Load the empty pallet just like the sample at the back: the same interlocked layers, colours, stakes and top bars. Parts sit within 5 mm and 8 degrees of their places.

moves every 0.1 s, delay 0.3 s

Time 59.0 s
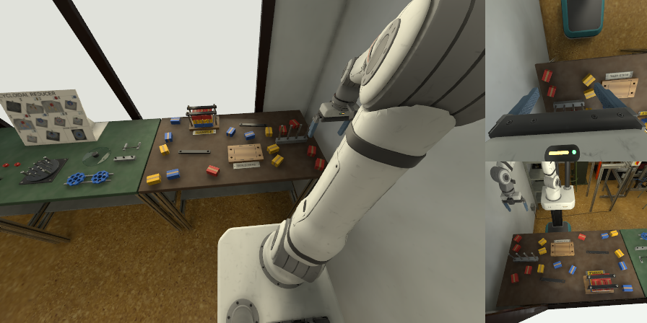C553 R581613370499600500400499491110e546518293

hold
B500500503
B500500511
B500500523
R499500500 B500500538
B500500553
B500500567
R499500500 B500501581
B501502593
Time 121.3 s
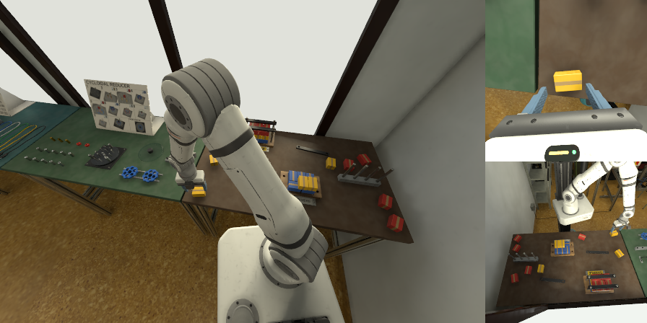C553 R446676342501600500600499505076e485539311

R500510500
hold
hold
hold
R500500500500500500483
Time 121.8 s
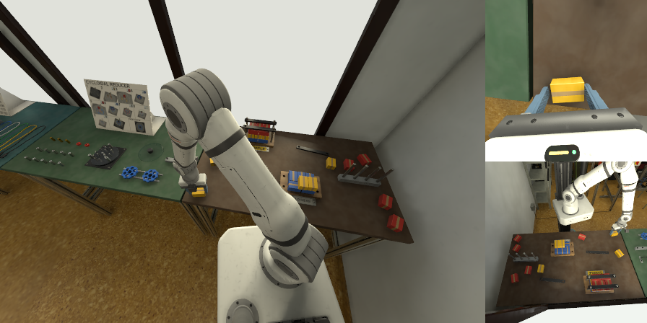C553 R447684343501600499600499506068e481544315

hold
hold
hold
hold
hold
hold
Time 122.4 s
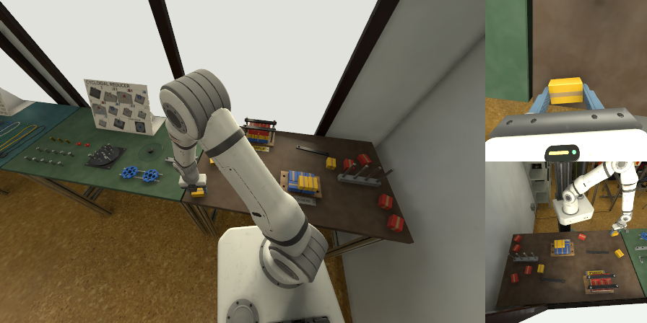C553 R446685343501600499600499506060e480544315

hold
R505491500500502500500
R513482501500506500500
R533476502500515500500
R552477503500523500500
R563479504500528500500
R566481504500529500500
R567483504500530499500
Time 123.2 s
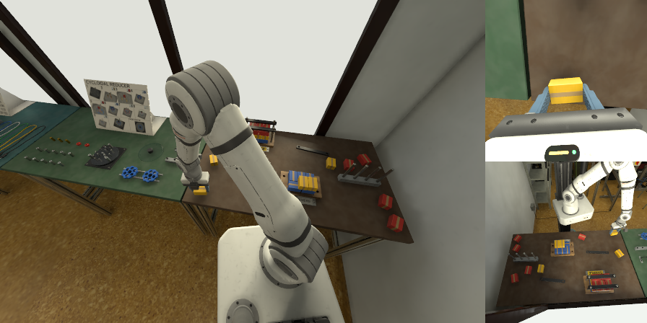C553 R453679343501600500600499496059e487539314

R568485504500530499500
R568486505500530499500
R568487505500530499500
R569487504500530499500
R569488504500530499500
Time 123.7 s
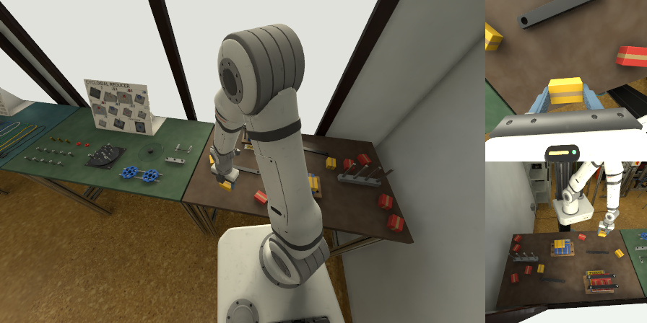C553 R486669346500600499585500447059e509528311

R569489504500531499500
R569490505500531499500
R569491505499531499500
R569492505499530499500
R566494505500529499500
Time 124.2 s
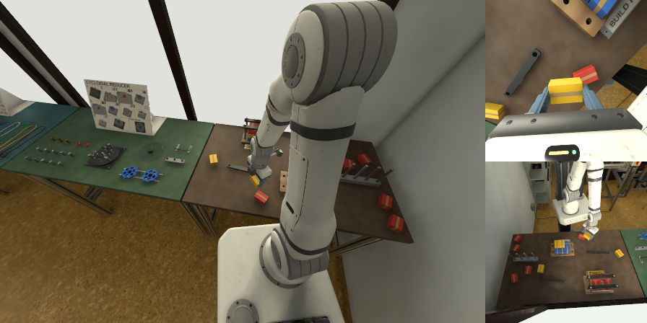C553 R520663348499600500546500411059e529522306

R561497504500527498500
R545500503500520498500
R528502502499512499500
R514503502500506499500
R506503501
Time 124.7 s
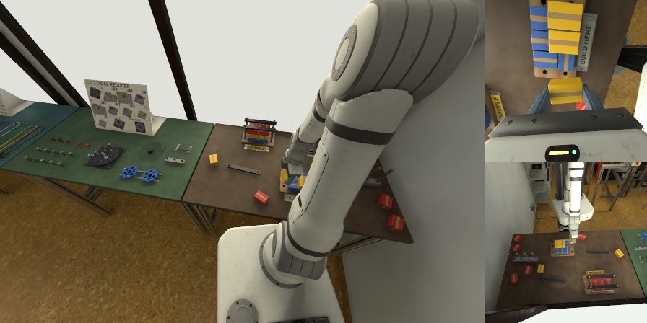C553 R554660350499600500495500400059e543521304

hold
R500501500
hold
hold
R500506500
